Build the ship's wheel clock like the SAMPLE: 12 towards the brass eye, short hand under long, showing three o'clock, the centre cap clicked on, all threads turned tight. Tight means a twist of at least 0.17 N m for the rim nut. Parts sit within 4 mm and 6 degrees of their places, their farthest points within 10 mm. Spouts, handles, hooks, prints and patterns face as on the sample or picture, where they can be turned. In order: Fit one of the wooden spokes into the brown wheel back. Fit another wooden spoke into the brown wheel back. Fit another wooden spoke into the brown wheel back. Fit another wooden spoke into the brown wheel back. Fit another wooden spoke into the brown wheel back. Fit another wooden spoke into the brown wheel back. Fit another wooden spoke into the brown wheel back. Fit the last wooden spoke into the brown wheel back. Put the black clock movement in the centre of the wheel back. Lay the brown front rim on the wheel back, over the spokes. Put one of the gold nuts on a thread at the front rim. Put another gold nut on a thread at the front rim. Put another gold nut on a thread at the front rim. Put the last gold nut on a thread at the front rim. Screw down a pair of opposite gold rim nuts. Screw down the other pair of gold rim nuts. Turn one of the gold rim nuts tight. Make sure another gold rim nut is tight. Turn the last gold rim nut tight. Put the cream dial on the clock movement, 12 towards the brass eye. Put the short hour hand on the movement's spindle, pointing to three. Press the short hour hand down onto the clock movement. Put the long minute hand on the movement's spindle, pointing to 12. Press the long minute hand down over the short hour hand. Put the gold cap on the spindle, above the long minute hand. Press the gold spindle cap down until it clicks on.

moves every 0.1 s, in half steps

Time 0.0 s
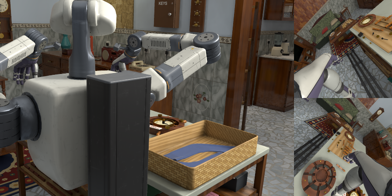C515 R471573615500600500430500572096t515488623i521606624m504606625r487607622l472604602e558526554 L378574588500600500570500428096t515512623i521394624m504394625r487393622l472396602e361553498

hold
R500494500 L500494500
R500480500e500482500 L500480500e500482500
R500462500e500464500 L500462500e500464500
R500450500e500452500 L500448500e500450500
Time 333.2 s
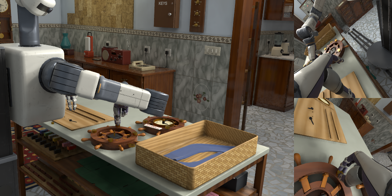C515 R467633644501600501489499599005t514535624i523555625m506557624r490541564l479539558e510579547 L399616654500600500430500571096t515512623i524399626m506394626r490460566l478461560e306552662

R503516497t502515495m500495498r500500497l501500497
Rr500500497
Rt502512496i499495498m500499500r500500497l500500498
R503516497498502499500t502510497i499496499r500500497l500500498
R503526497498514499500t502509497i499497499m500502501l500501498
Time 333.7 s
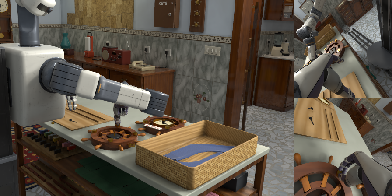C515 R467633644500600501489499599003t514537624i523556625m506553622r490540560l479539554e510579547 L399616654500600500430500571096t515512623i524399626m506394626r490460566l478461560e306552662

R504536495497528500500t502507498m500502501r500501497l500501498
R504546495497538500500t502506498i500498499m500502501
R505554494496540499500t503506499l500501499
R505556494494540501500t503507499r500501499
R505556494494540501500t504510497i499497499m500499500l500501499
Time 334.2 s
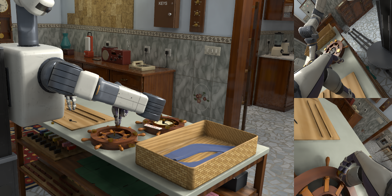C515 R467634644501600503517497598003t511537623i524555624m506554623r490541557l478541552e507584548 L398616654500600500430500571096t515512623i524399626m506394626r490460566l478461560e306552662

R505556494494542501500t505512497i499496499m500498500r499502499e478534511
R505556494493542502500t506511497e476532514
R505554494493542502500e476532514
R505554494493542502500e473536514
R503554493493542502500e472534516
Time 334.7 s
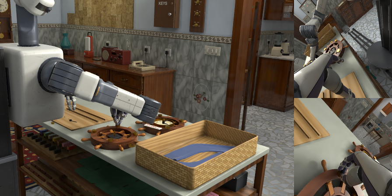C515 R466634644501600503549497587001t508538622i524555624m506554622r490543556l478541551e503588553 L398616654500600500430500571096t515512623i524399626m506394626r490460566l478461560e306552662

R503554493493540502500e472532516
R503554493495528503500
R505554491495514503500
hold
hold
hold
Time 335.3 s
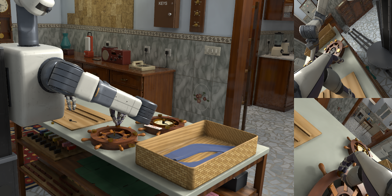C515 R466634644502600503565497576001t507539622i524554624m506555622r490543556l478541551e500590556 L398616654500600500430500571096t515512623i524399626m506394626r490460566l478461560e306552662

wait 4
R505554491493514502500
R503554493493526502500
R502554491495534503500
R502554491495534503500
R502554491495534503500
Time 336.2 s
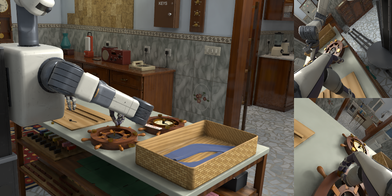C515 R466634644502600503578497563001t506539622i524554624m507556622r490543556l478541551e496592560 L399616654500600500430500571096t515512623i524399626m506394626r490460566l478461560e306552662

R502554491495532503500t510510498i498496499
R502554488495522503500t510511498m499495501
R502554488
Rt511510498
hold
R502554488t511507498i499498499m500496501
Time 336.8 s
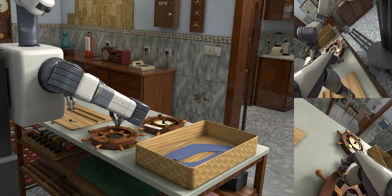C515 R466634644503600502586497552001t505540621i523554624m507557622r490543556l478541551e492594563 L399616654500600500430500571096t515512623i524399626m506394626r490460566l478461560e306552662

Rt511506499
Rm500497501
Rt511507499m499496501
Rt511510498i499496499m499495501
Rt511511497i499495498
R502548488t511512497m499494500
R501534493t511511497e499506494
R501520496
R498506499i499496499
R498494499
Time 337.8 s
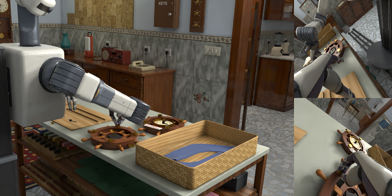C515 R466634644502600500586499551000t507540622i524555624m506553622r490543556l478541551e492593564 L399616655500600500430500571096t515512623i524399626m506394626r490460566l478461560e306552662

R500486503500502503500t509508498i498496499m500499501
R502482501t506505499i499497499m500501501
R500484500t501492503i501505501m501505502r500498505l501499504
R500488500500496500500m501504502r501497510l501498509
R500494500500488500500
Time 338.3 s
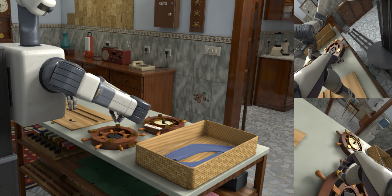C515 R466630644500600500586500551001t515540623i524556625m506556624r490542559l478541553e493592564 L399616655500600500430500571096t515512623i524399626m506394626r490460566l478461560e306552662

R500500500500472500500l500499504
R503504500500452500500e536484468
R504502498500436500500
R505500497500426500500
R503502497500422500500
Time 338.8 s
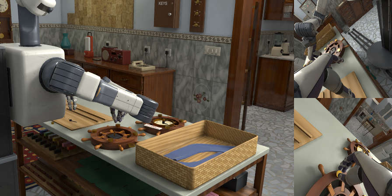C515 R467630644501600500557500582007t515536624i524558625m507558625r491540566l479539559e501588556 L399616655500600500430500571096t515512623i524399626m506394626r490460566l478461560e306552662

R501502498500420500500e540474453
R503502500500420500500
R504500498499420502500
R504500498499422502500
R504500498500426503500
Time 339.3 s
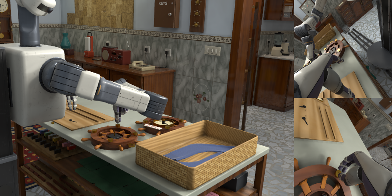C515 R467630644501600499492501600007t515536624i524558625m507558625r491540566l479539559e509581547 L399616655500600500430500571096t515512623i524399626m506394626r490460566l478461560e306552662

R503500500502434501500
R503502500502450501500
R500502500500468500500
R500502500e500492503
hold
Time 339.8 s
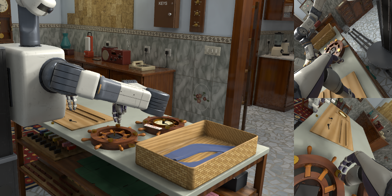C515 R467630644501600500456500590007t515536624i524558625m507558625r491540566l479539559e511578547 L399616655500600500430500571096t515512623i524399626m506394626r490460566l478461560e306552662

hold
hold
hold
R500500500
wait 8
R500508500
